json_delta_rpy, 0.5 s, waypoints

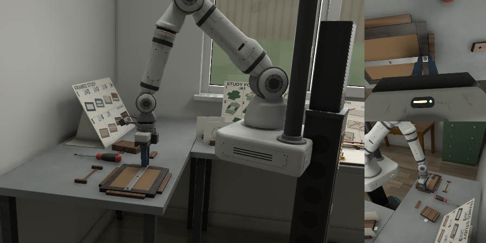R 402 260 31, -1 -1 -100, 36 -93 1, 14. Base. Camera -292 1182 450, 50 -84 -22, -85 -52 5

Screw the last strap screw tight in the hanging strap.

{"arm": {"position": {"x": -0.1, "y": 0.2, "z": 0.3}, "rotation": {"roll": -0.1, "pitch": 0.0, "yaw": 0.9}, "grip": 0.00}}
